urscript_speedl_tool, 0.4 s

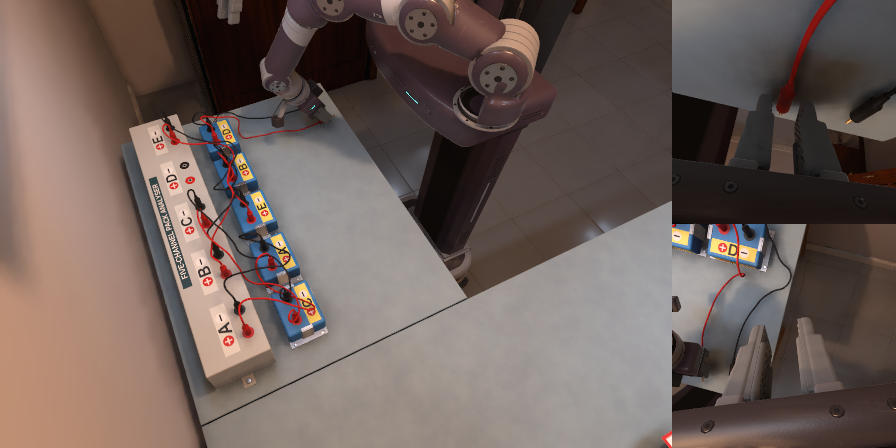R -250 611 980, -22 94 -26, -76 0 65, 25. L -30 842 897, 46 83 31, -56 1 83, 22. Base. Camera 870, 0 84 54, 100 0 0

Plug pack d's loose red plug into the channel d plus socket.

speedl(in_tool([0.000, 0.000, 0.000, 0.00, 0.00, 0.00]), a=5) # right
rq_move(187) # right
speedl(in_tool([0.011, 0.000, 0.019, 0.02, -0.03, -0.01]), a=5) # left
rq_move(255) # left
set_base([0.000, 0.000, 0.000])
